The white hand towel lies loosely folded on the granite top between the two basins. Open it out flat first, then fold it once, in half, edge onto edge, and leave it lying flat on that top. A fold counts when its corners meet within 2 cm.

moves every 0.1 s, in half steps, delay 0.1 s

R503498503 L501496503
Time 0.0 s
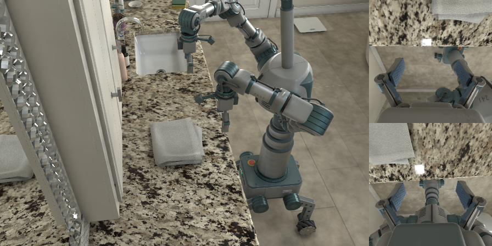C544 R503733580501600499491501600096e549698644 L533742501501600500491500600096e603706469

B500504501
B499515502
B497530503
B496545505
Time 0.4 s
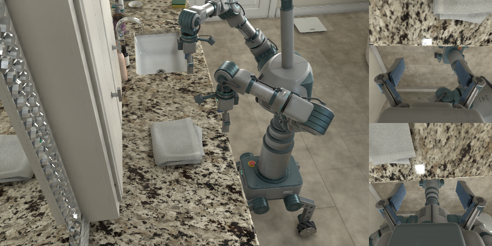C544 R504734576501600498491502600096e549698637 L533741498501600499491501600096e605706463

L507504477 B495555507
B495560508
B495559508
B495553507
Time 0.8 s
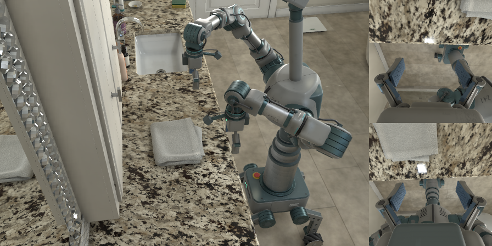C544 R509734545501600500489500599096e553698610 L541742467501600501488499599096e612707437

R499496515 B496544506
B497532504
B498517502
hold
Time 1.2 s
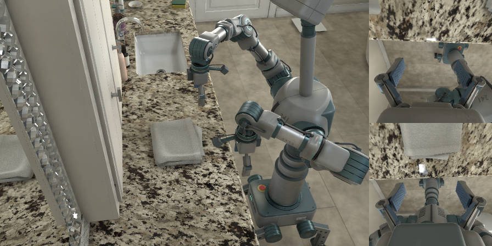C544 R513733528501600501488500599096e555698597 L545742450501600502487499599096e616705424

hold
hold
hold
hold
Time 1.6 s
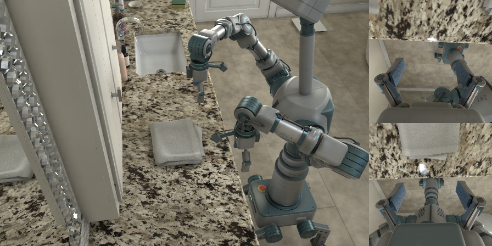C544 R512733533501600499488501599096e555698598 L544741455501600500487500599096e616705425

hold
hold
hold
hold
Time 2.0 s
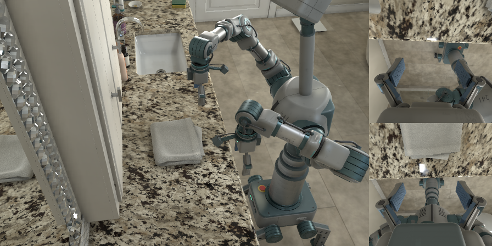C544 R513734529501600500487500599096e555698595 L545742452501600501487499599096e617706423

hold
R503494505e489506496 L503492505 B500500500
R506482502e475512500 L505482504e503484503
R508466501e466510502 L506468500499500502500e508466509
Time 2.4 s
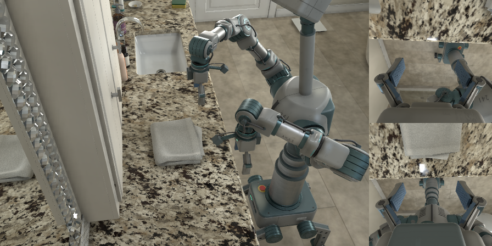C544 R513732530501600499487501599096e553698597 L545740453501600501487500599096e617705423

R506454502499500502500e467504498 L506452502e507452511
R505444504e472496489 L505442504e504446514
R503448503e480490485 L503446503500500500500e500448513
R502456501e486486485 L501456503e499452508
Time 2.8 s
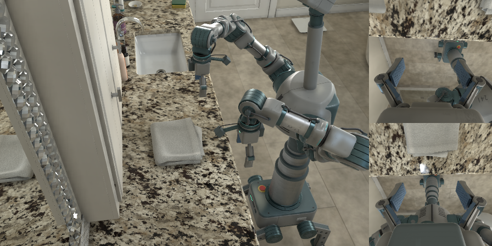C544 R513721530500600499487501599096e548697596 L546729453500600501487499599096e619694426

R502462501e490482486 L499460502e498454506
R501462503e492480487 L501460503e498456506
R501458503e494480486 L501456503e498456508
R501460503e494480486 L501458503e496458505
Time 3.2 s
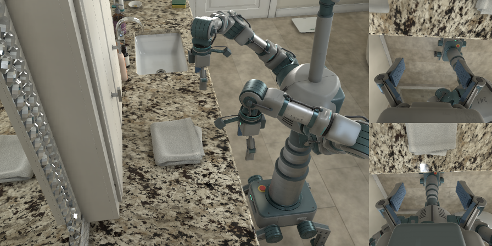C544 R513712530500600499487501599096e547692595 L545721452500600501487499599096e620684428

R501464503e494480487 L501462503e495460503
R501464503e492480487 L499462502500500500500e494458504
R501466503500500500500e494480487 L499464502e494458504
R501476504e494478492 L501474504e494462500
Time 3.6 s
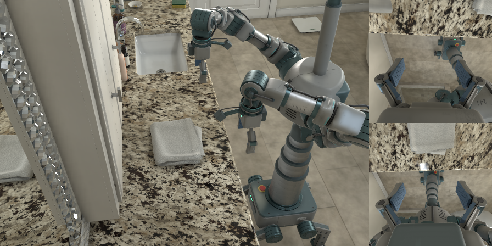C544 R513705530500600499488501599096e546687593 L545713452500600501487499599096e620675428

R501490504501500498500e496488494 L501488504e492480498
L501496503500500500500
R499500502
L501494503500500500500
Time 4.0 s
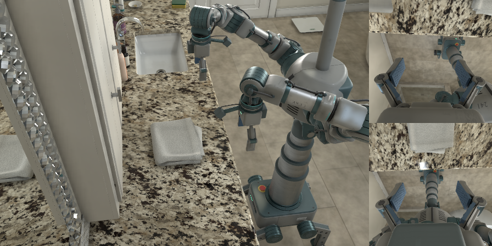C544 R512704530501600500488501599096e545686594 L545712452501600501487499599096e620672428

hold
hold
L502496501
L502498494499502502500
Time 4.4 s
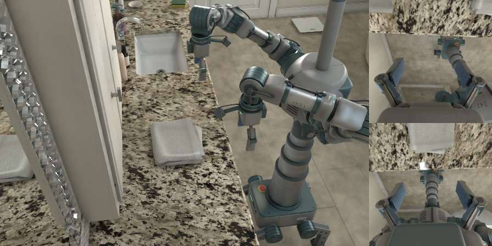C544 R512704530501600500488501599096e545686593 L545712452501600501487499599096e620672428

L502500486500504506500e509508490
L504502476501506511500e519510487
L504506468500508513500e523516480
L503510463499512515500e526522477
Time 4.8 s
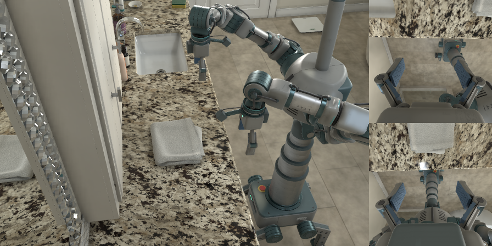C544 R512704530501600500488501599096e545686593 L545713447494600501492498600096e624675425

L503514457498514518500e532528473
L503516453500518521500e537534470
L501520452498522525500e540540467
L496526453495524528500e540550462
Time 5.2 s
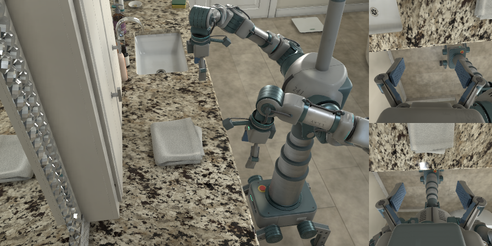C544 R512704530501600500488501599096e545686593 L545718437479598503505498600096e633682418

L488526458495526534500e538560460
L477522467495530541500e534572459
L464514482493532546500e526584458
L453500497493532554500e515592459
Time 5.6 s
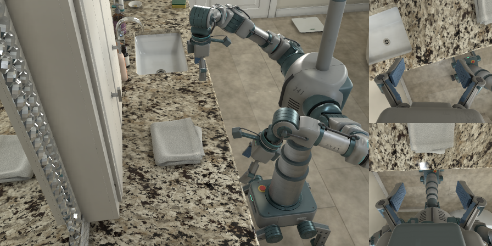C544 R512704529501600500488501599096e545686594 L540724429453588507527506596096e641698409

L444484516493532561500e506598462
L442464536493534567500e492604466
L442448557490538575500e476610471
L444426576486540582500e457614476
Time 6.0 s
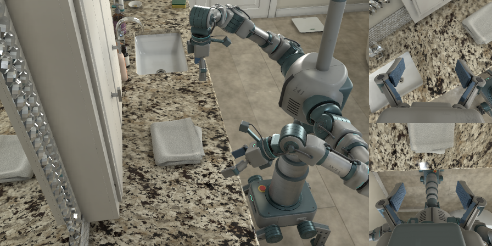C544 R512704529501600500488501599096e545686594 L527718436420556520543530586096e640719402

L449400586479538592500e442608485
L454378576465530602500e431592492
L462372551452518604500e433570499
L472380533440506600500e442542502
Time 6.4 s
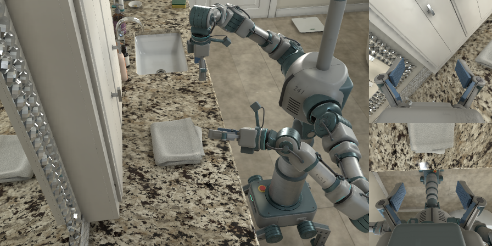C544 R512704530501600500488501599096e545685594 L516695450406499534522575562096e626738400

L484396524432496598500e454524504
L499410535429492597500e458514505
L514428553425490594500e460506506
L525448573421490594500
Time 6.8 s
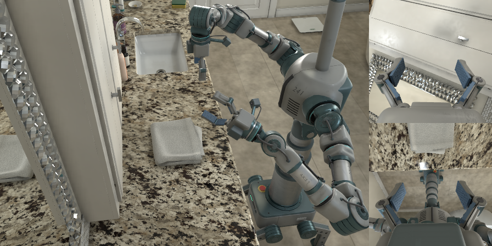C544 R512704530501600500488500599096e545686594 L515676459421457544459590515096e617741401

L532474595417494593500
L538500609415496592500
L545526615416500590500
L544556617414504590500
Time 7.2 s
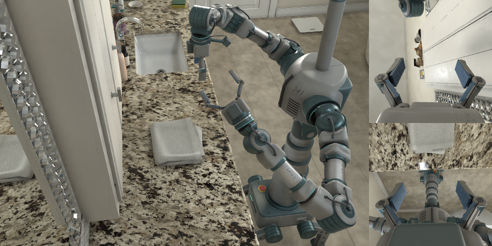C544 R512704530501600500488500599096e545686594 L523675481455450574412537471096e607740403

L540584610413510585500e458480512
L536606598413514581500e460470514
L529624579413518579500e462470515
L521636557413522573500e463466515
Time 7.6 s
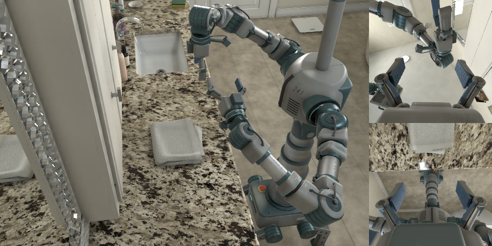C544 R512704530501600500488501599096e545685594 L531698502486488598410460482096e598735406

L512642533414526565500e466468514
L506640508416530559500e468466515
L497634484418530551500e470466515
L493618464421530544500e474466517
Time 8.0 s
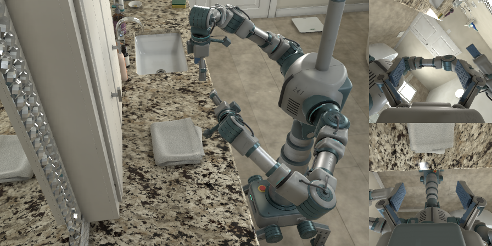C544 R512704530501600500488501599096e545686593 L532728504500544590439429535096e592729409

L490604446423530536500e475464517
L486590434428530529500e481466515
L483572429433528525500e482466515
L484556425438524518500e482472515
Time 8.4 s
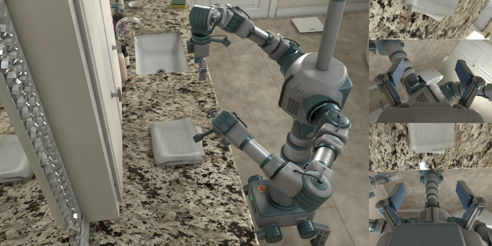C544 R512704530501600500488501599096e545685594 L529749490502583555467448579096e589721412

L487540429441520512500e485474514
L489526436449516509500e484472516
L492514441454514506500e487478513
L493508449461512504500e491484510
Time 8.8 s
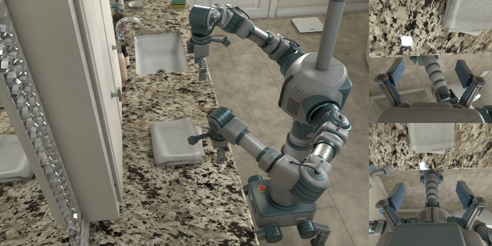C544 R512704530501600500488501599096e545685593 L526756475501598519483481597096e586716414

L496504461470508503500e490482511
L497498472476506503500
L500496481485504501500
L501496492491502501500
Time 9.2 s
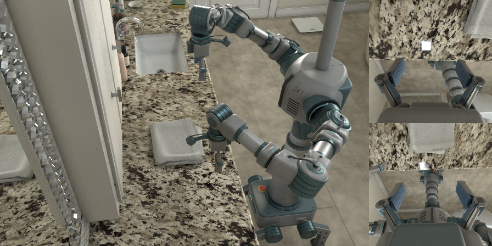C544 R512704530501600500488501599096e545685594 L525757467500600502488498599096e586713416

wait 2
L503498503
hold
L503496503
L504494506
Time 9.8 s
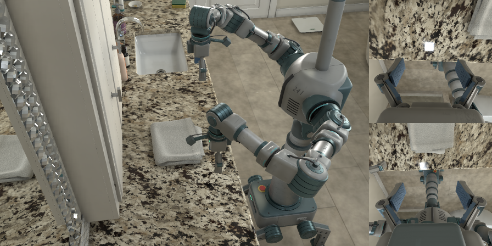C544 R512704530501600500488501599096e545685594 L525757467500600500488500599096e585713416

hold
hold
hold
R505532512499502502460e494504523 L501500511500500500460
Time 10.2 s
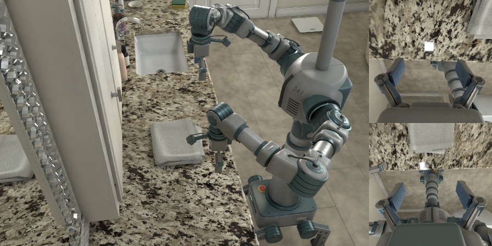C544 R512704530501600500488501599096e545685594 L525756467500600500488500599096e585713416

R504566520497504501460e493506553 L498504518500500500460
R504586527498506499460e490512556 L494508525500500500460
R505592529496506499461e483526553 L493506527500500500460
R506594527496506499500e480538550 L496506526500500500474
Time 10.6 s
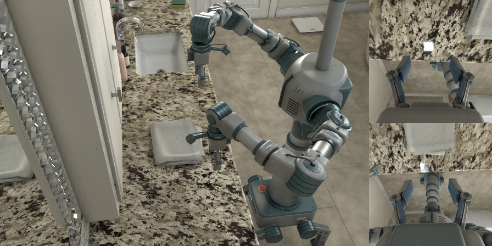C544 R513719533500600499491501600050e543688606 L524758471500600500488500599056e582713418

R506594527496506499500e479542546 L496508524
R505592525497506501500e481542540 L494508523500500500500
R505594525497506501500e484542537 L494506525
R507594525498504499500e483548532 L496508524
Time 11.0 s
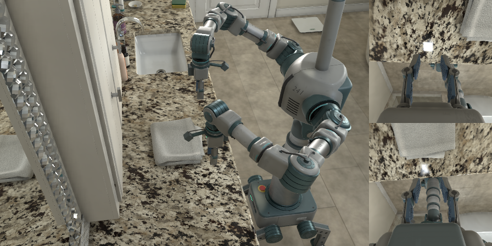C544 R513740538500600497495503600041e540696616 L522760476500600500488500599041e579713420

R507592525498504499500e481556532 L496506524
R505592525496506501500 L495506522500500500500
R505592525496506501500 L495506522
R507594525498506499500 L497504522
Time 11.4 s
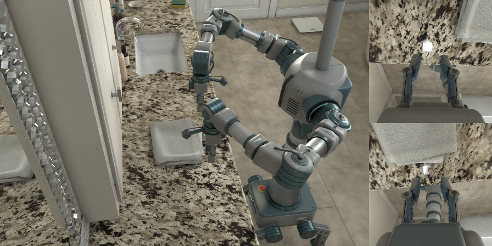C544 R514761543500600495500505600041e537708624 L521763480500600500488500599041e576713423

R507594525498506499500 L496504520
R505592523497506501500 L496504518
R504588520497506501500e495542515 L498506520
R503580516e495538509 L496508526
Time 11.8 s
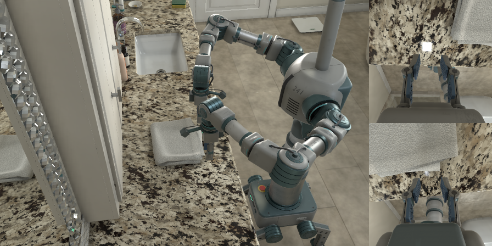C544 R515782548500600494504506600041e535718628 L520764484500600500488500599041e573713425

R503566511e494532500 L493508529
R503554505 L494506523
R502540501 L499502515
R504522501 L502500507
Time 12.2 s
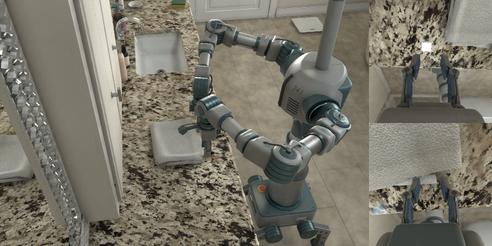C544 R515796549500600493505507600041e534724628 L518766489500600500488500599041e570713428

hold
hold
R501504503
hold
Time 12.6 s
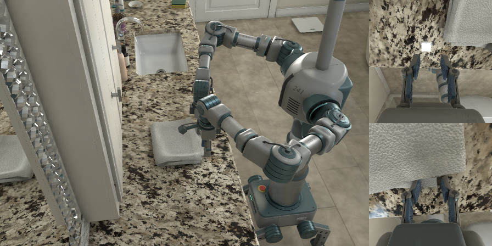C544 R515797549499600492505508600042e534724629 L518766489500600500488500599041e570713428

hold
hold
L500498500
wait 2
L501496503
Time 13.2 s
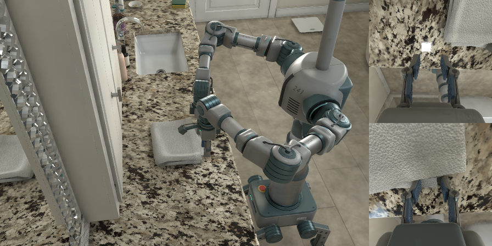C544 R515797549499600492505508600042e534724629 L518766489500600500488500599041e570713428

hold
R503504505503500499460
R503502505503500499460
R503502505503500499461
hold
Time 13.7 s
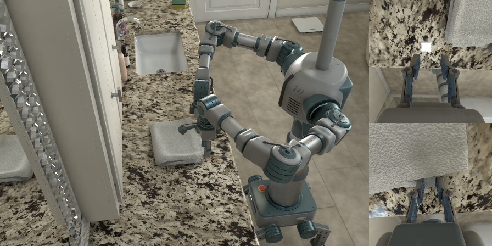C544 R515797549499600492505508600004e534724629 L518766489500600500488500599041e570713428

hold
hold
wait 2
R492488504502498501500
R475456505504494506500
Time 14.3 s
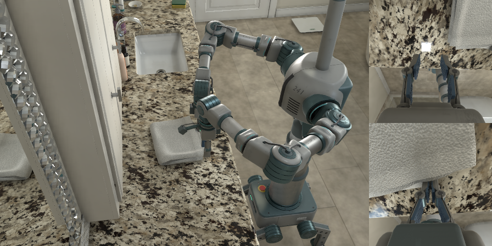C544 R515797549499600493505507600003e534723629 L518766489500600500488500599041e570713428

R461424502505490510500
R458406501506486513500
R451404501506484513500
R445408501506484513500
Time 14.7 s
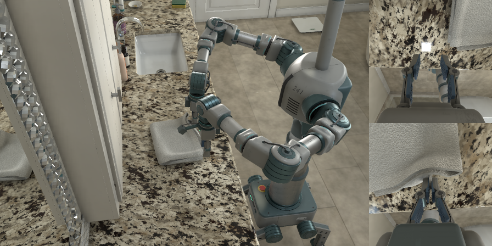C544 R506781549492600496496504600003e535715627 L518766489500600500488500599041e570713428

R435416498504488514500e502464473
R427428497503494518500e502468473
R418436499500498519500
R412444499500498521500
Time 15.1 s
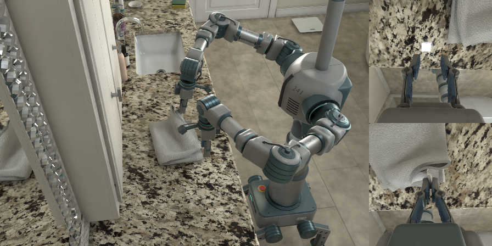C544 R491765548482598498488500599003e536708622 L518766489500600500488500599041e570713428

R408456498498498520500
R404464496498500520500
R400476497497500522500
R400492497497500522500
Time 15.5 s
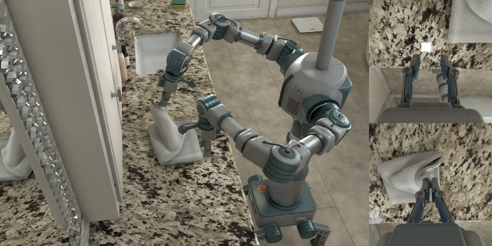C544 R471756547470595496488500599003e534708614 L518766489500600500488500599041e570713428

R404516498497500522500
R413540497499500523500
R423564498500500521500
R437578499498500518500
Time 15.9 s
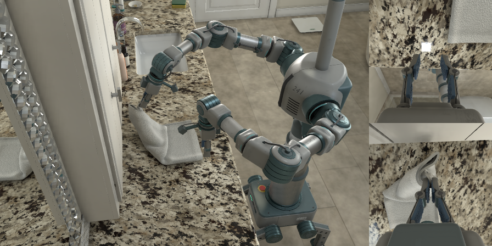C544 R451761546456590495488500599003e531716605 L518766489500600500488500599041e570713428

R458582499498500514500
R480580502
R497570501
R506556502
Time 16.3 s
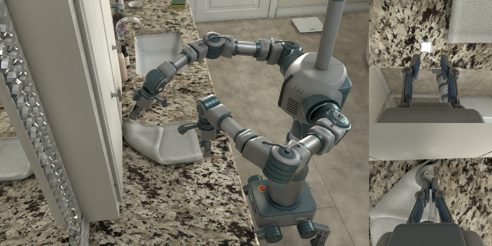C544 R442779546450586494488500599003e530725603 L518766489500600500488500599041e570713428

R508538502
hold
hold
hold
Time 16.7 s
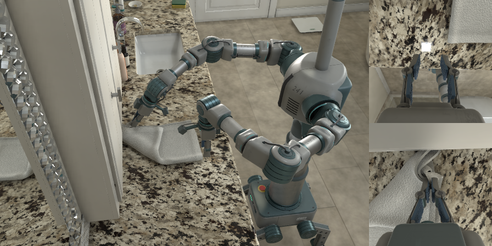C544 R443785546450586494488500599003e530728603 L518766489500600500488500599041e570713428

hold
hold
R505496504
hold
R505494504
